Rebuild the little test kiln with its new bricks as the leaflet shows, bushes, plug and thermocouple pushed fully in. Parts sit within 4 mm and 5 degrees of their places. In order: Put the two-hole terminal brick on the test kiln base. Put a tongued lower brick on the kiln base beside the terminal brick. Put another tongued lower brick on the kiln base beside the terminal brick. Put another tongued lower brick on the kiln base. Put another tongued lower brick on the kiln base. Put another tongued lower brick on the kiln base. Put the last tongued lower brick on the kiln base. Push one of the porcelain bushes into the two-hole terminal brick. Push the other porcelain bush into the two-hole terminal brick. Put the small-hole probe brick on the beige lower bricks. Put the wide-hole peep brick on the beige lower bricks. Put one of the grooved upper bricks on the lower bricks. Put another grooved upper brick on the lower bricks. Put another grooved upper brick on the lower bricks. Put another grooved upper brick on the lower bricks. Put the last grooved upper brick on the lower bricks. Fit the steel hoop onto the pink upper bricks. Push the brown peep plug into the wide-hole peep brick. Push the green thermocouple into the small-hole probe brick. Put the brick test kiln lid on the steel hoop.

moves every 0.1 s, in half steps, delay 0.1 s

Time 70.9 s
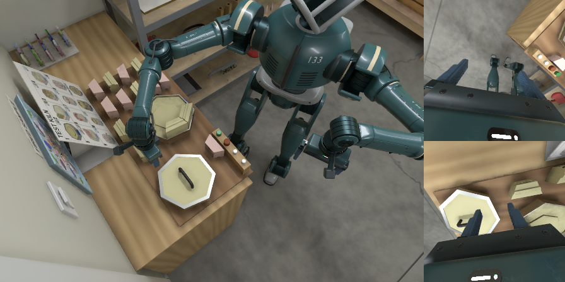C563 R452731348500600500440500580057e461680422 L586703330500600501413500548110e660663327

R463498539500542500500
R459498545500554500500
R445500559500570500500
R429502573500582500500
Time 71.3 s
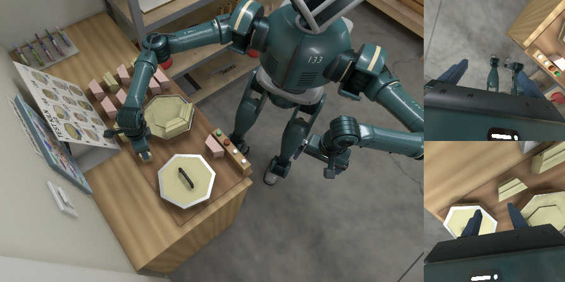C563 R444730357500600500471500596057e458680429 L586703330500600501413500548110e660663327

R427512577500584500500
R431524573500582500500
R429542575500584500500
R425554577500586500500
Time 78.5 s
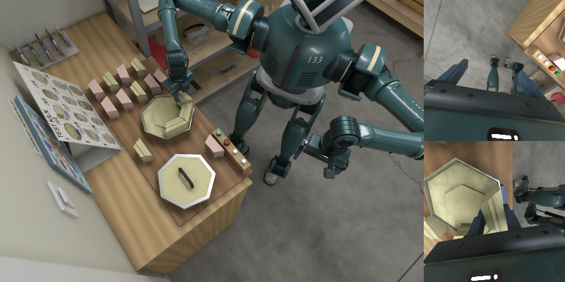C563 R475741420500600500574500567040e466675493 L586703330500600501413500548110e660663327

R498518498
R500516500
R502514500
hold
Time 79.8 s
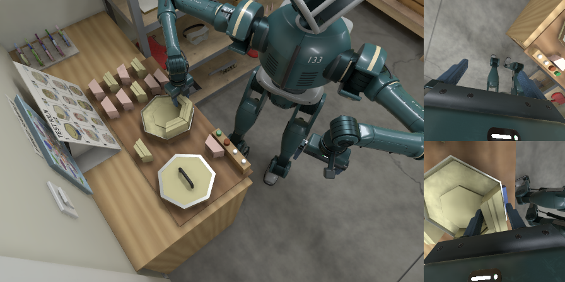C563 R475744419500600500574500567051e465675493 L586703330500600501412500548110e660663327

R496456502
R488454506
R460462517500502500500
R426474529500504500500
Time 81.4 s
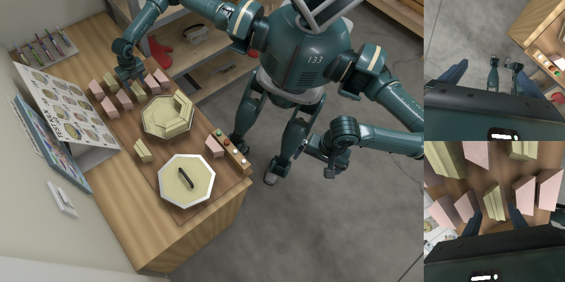C563 R424746441500600499580501560057e469674499 L586703330500600501412500548110e660663327

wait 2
R500510500502502500500
R502522498
R502534498
R500540500
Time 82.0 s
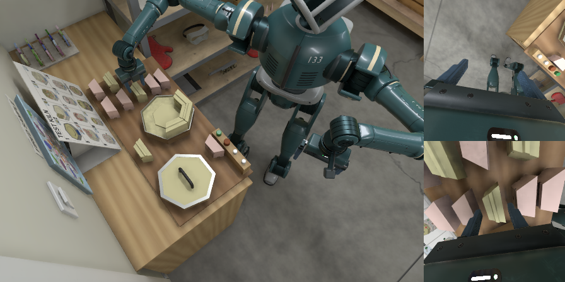C563 R424750440500600500581501559057e468674497 L586703330500600501413500548110e660663327

R500536502
R500528500
R500516500
hold
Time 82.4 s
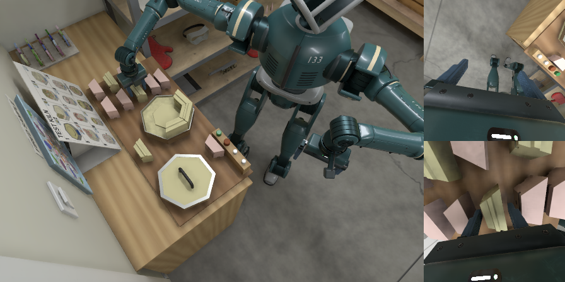C563 R424756440500600500581500559057e467675496 L586703330500600501413500548110e660663327

hold
R500498500500500500473
hold
R500500500
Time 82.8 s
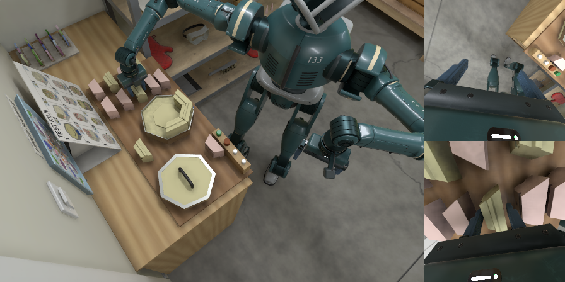C563 R424756440500600500581500559046e467675496 L586703330500600501413500548110e660663327

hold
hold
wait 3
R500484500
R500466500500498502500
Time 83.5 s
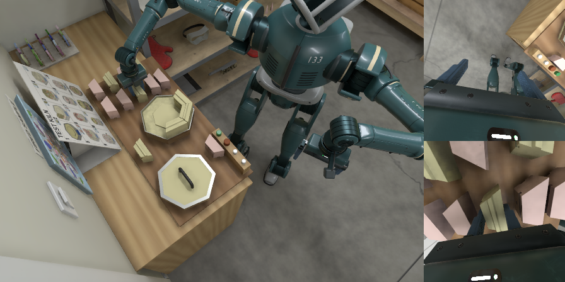C563 R424756440500600500581500559040e467675496 L586703330500600501413500548110e660663327

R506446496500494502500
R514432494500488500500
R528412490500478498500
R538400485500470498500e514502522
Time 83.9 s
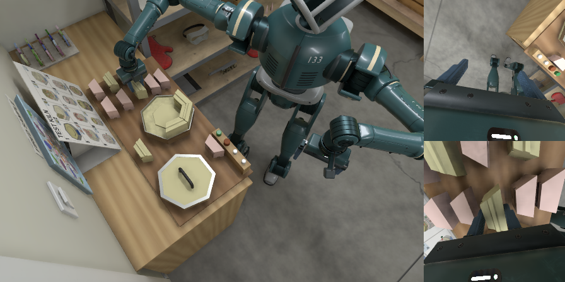C563 R426744440499600500577501564041e470673500 L586703330500600501412500548110e660663327

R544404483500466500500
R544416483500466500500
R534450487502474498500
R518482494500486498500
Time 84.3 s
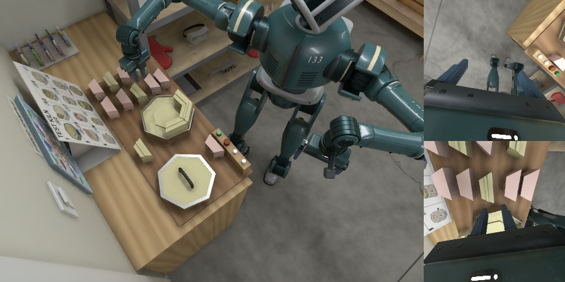C563 R434726437499600499561502579030e472673502 L586703330500600501412500548110e660663327

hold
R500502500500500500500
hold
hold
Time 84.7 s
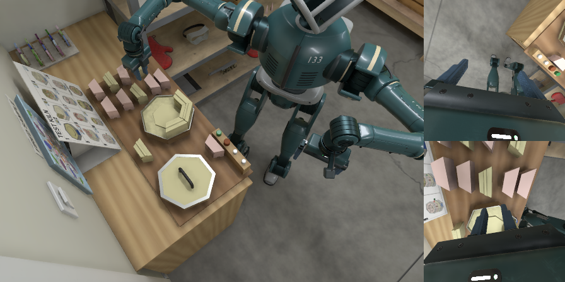C563 R436724436499600499556501583030e472673502 L586703330500600501413500548110e660663327

R490496502500506500527
R480494504500512500500
R472500504500516500500
R470514504500518500500
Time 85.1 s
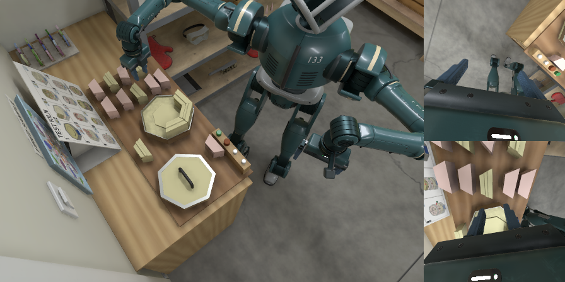C563 R434723436499600499559501581044e471673502 L586703330500600501413500548110e660663327

R470544504500518500500
R472572504500518500500
R474586504500516500500
R478584504500514500500
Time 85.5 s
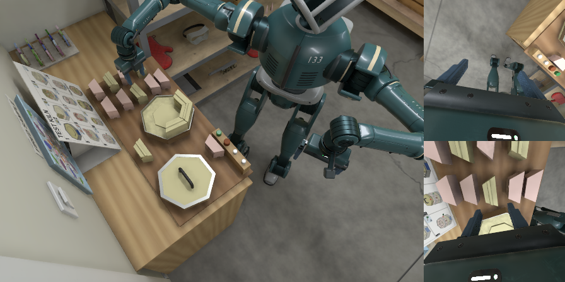C563 R428732437500600499569501572057e470673500 L586703330500600501413500548110e660663327

R484564504500510500500
R490538502500506500500
R496516500
R500506500
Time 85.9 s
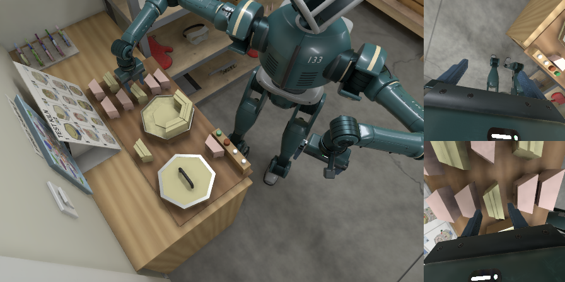C563 R424745438500600500575500566057e468674497 L586703330500600501413500548110e660663327

hold
hold
hold
R500510500
R500522500498500502500
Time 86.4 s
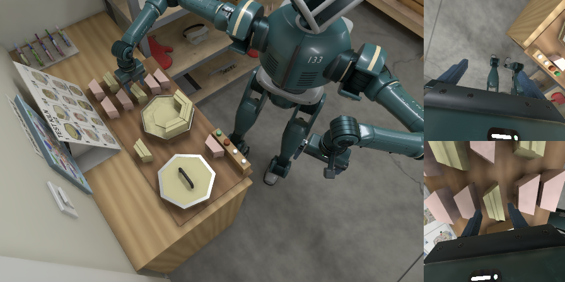C563 R424746438500600500575500566057e468674497 L586703330500600501412500548110e660663327

R500534500
R500538500
R500536500
R500528500
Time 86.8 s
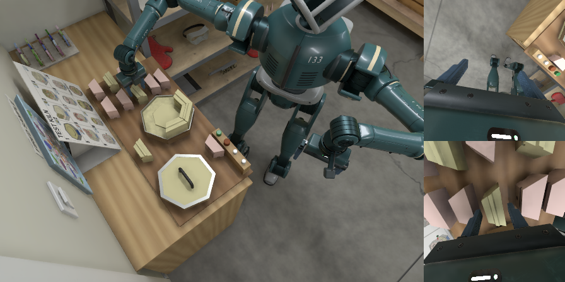C563 R424753438499600499575501566057e467674496 L586703330500600501413500548110e660663327

R500516502
hold
R500500500
R500500500500500500473
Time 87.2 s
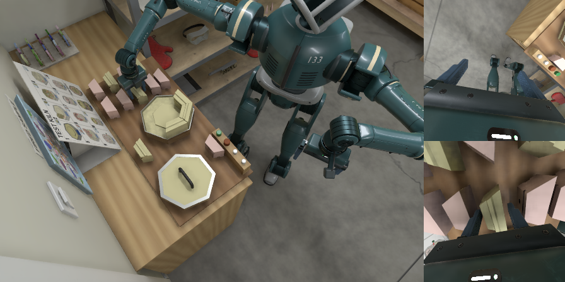C563 R424757438499600499575502566057e466675495 L586703330500600501413500548110e660663327

hold
hold
hold
hold
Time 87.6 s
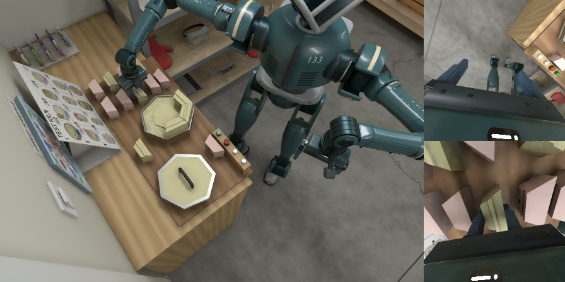C563 R424757438499600499575502566040e466675495 L586703330500600501413500548110e660663327

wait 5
R500500498
hold
hold
R498484500
R500464500
R506436498500496500500
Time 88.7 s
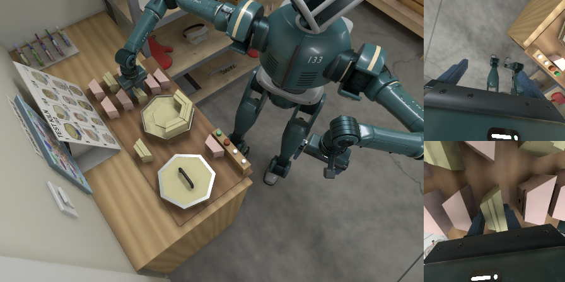C563 R424756438499600499575501566040e466675495 L586703330500600501413500548110e660663327

R514416496500490500500
R524396492500482500500e514500524
R530388490500478498500
R532404489502478498500
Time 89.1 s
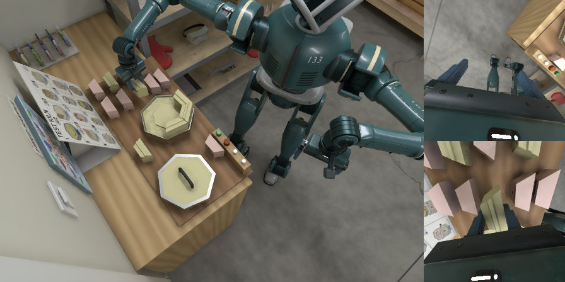C563 R427739437499600499570502571040e469673499 L586703330500600501412500548110e660663327

R536432491502478500500
R544458487500468500500
R554476483500456498500
R572490477500442498500
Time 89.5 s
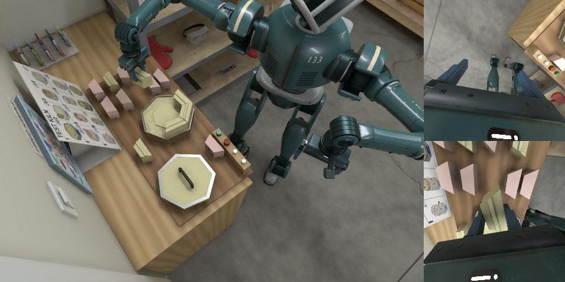C563 R435723435499600499555502583040e471673501 L586703330500600501412500548110e660663327

R584498473500436500500
R572500477500442500500
R552500485500452498500
R542504487500464498500
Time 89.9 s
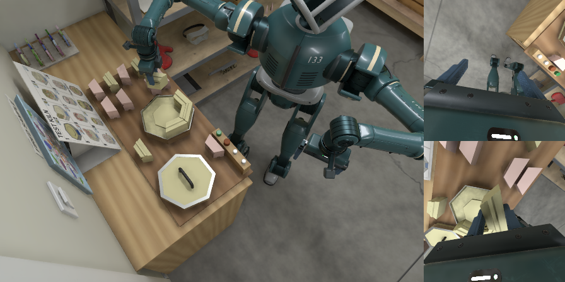C563 R450722429499600499515501599040e471673502 L586703330500600501412500548110e660663327

R540508487500476500500
R530516492500486500500
R514522496
R504516498
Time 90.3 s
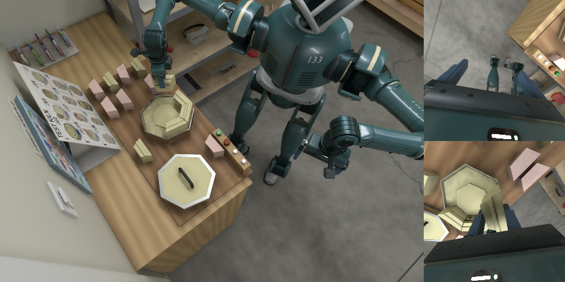C563 R458724427500600499495501600040e471673501 L586703330500600501413500548110e660663327

hold
hold
hold
hold
R498508500500498500500
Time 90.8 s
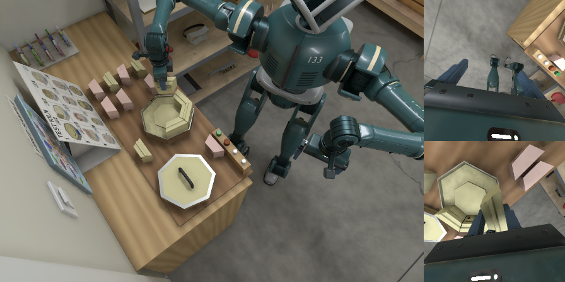C563 R459726427500600499495501600040e471673501 L586703330500600501413500548110e660663327

R498520500e498508498
R500536500
R500546498
R500548498
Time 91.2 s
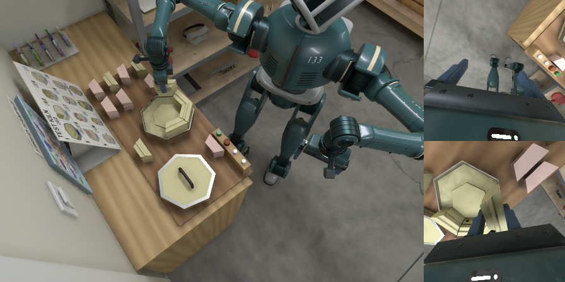C563 R458731427500600499494501600040e471674501 L586703330500600501413500548110e660663327

R500544498
R500536498
R500526498
R500520498
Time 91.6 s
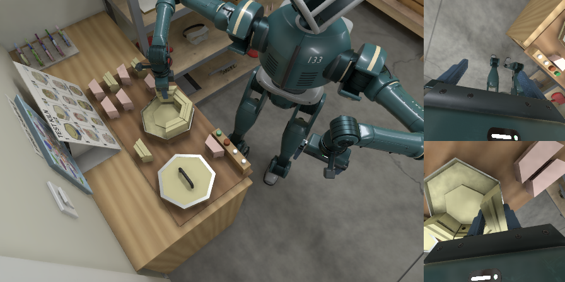C563 R458740426500600499494501600040e470673500 L586703330500600501412500548110e660663327

R500516498
R500514498
R500512500
hold
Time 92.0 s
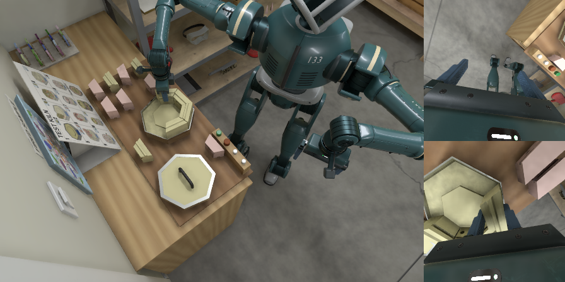C563 R458744426500600499494501600040e469674499 L586703330500600501413500548110e660663327

hold
hold
R500502500500500500511
hold
hold
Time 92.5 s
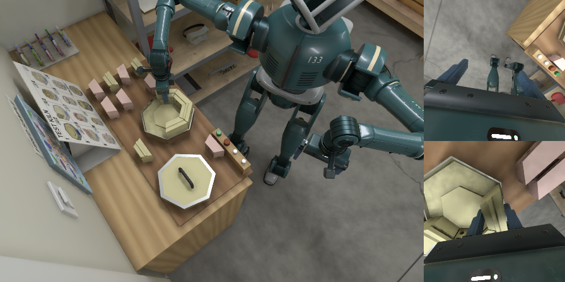C563 R458744426500600499494501600047e469674499 L586703330500600501413500548110e660663327

hold
R500492500
R500476500
R500462500
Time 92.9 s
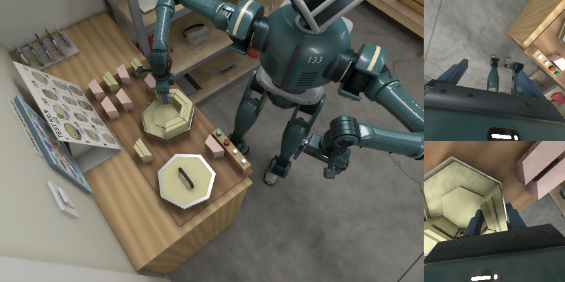C563 R458743426500600499494501600051e469674499 L586703330500600501413500548110e660663327

R500454502
R490458512500506500506
R476470530500516498500
R467480543500522498500
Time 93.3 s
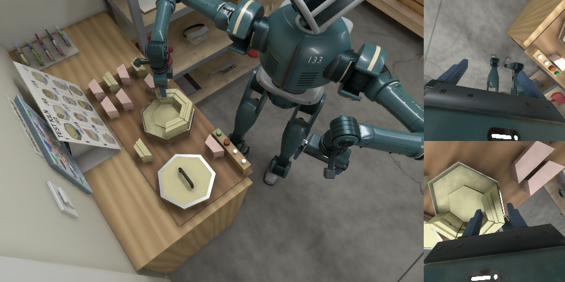C563 R457735427500600499497501600057e471673501 L586703330500600501413500548110e660663327

R465488547502526500500e525502532
R457494553502532500500e526498530
R445498567500542500500e533494533
R433504585500550500500e537494535
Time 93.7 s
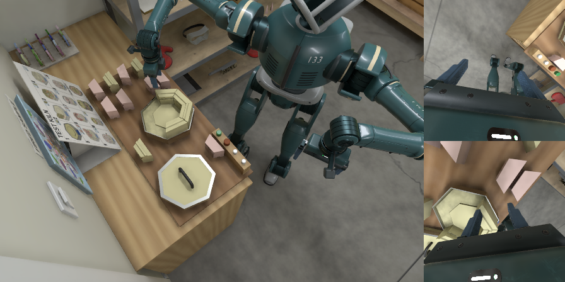C563 R447732441500600499523501597057e478672509 L586703330500600501412500548110e660663327

R427514593500554500500
R426528597502556500500
R426544597502556502500
R431550589502552502500e504504504
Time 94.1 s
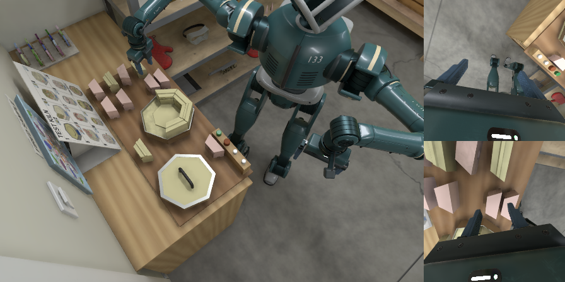C563 R433736459501600499556500583057e483670513 L586703330500600501413500548110e660663327

R437548579500546500500
R451536561500534500500
R469524541502522502500
R484512520502512502500
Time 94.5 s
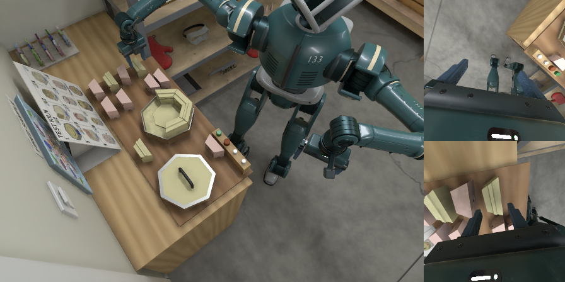C563 R421745474501600499578500562057e483671513 L586703330500600501413500548110e660663327

R494506506
R498502500
hold
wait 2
R500510500498500502500
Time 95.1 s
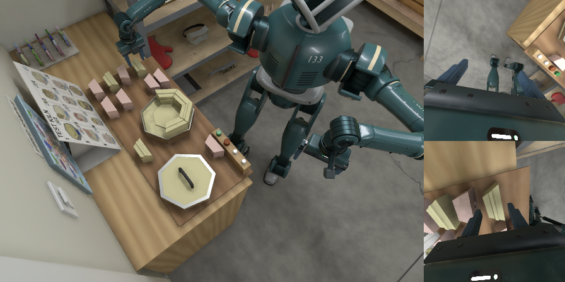C563 R420746476500600500580500560057e482671513 L586703330500600501412500548110e660663327

R498522500
R498534500
R500538500
R500536502
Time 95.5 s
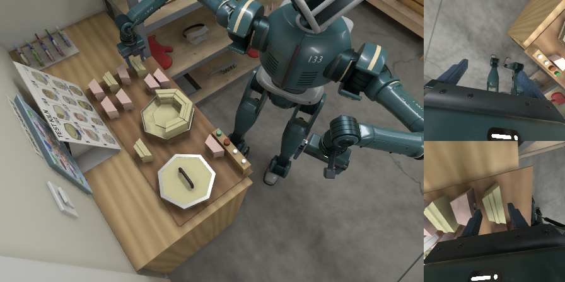C563 R420751476499600499580501560057e481671512 L586703330500600501413500548110e660663327

R500528500
R500516500e500508500
hold
hold
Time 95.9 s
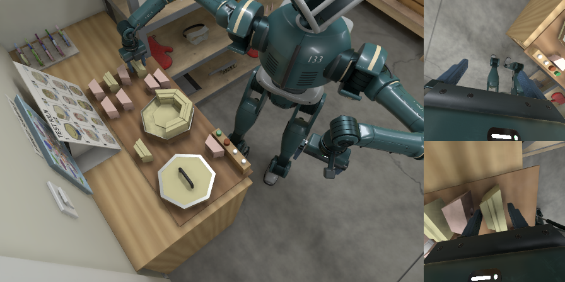C563 R420757476499600499580501560057e480672511 L586703330500600501412500548110e660663327

R500498500500500500473
hold
hold
hold
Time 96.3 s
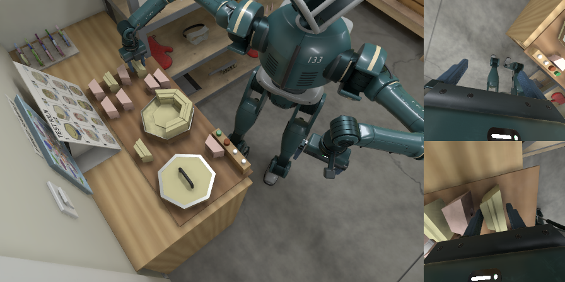C563 R420757476499600499580501560042e480673511 L586703330500600501412500548110e660663327

hold
hold
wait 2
R500484498
R502464496500498500500
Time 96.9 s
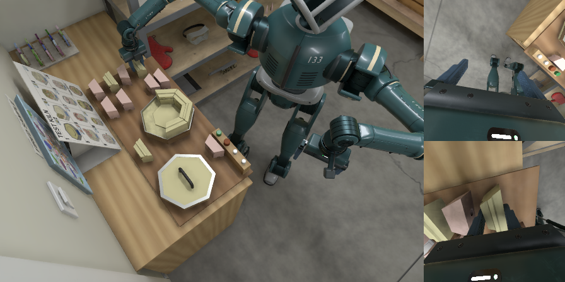C563 R420756476499600499580501560040e480673511 L586703330500600501413500548110e660663327

R504438490500492500500
R506416484500484500500
R508394478500478500500e512494510
R510384474500476500500e510496508
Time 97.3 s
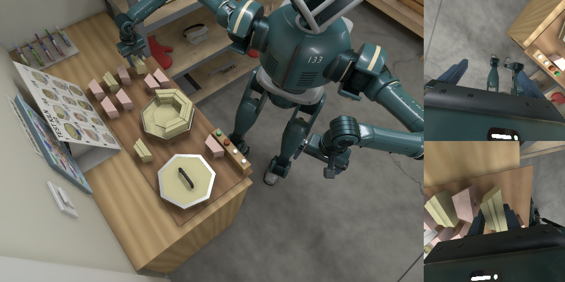C563 R421744474499600499576502564040e483671513 L586703330500600501412500548110e660663327

R512402472500480500500e500498500
R514432472500482500500
R511462468500472500500
R513480460500458500500
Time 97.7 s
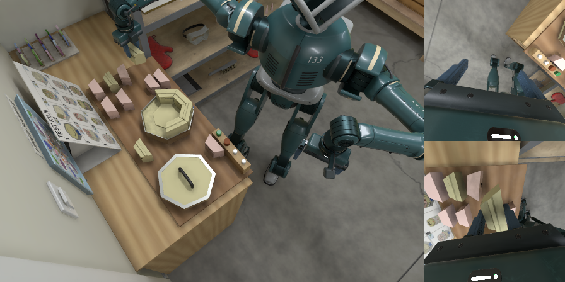C563 R423724468499600499566502575040e484670514 L586703330500600501413500548110e660663327

R523492440500438498500
R533498419500422500500
R539500407500412500500e465514469
R538500401500408500500
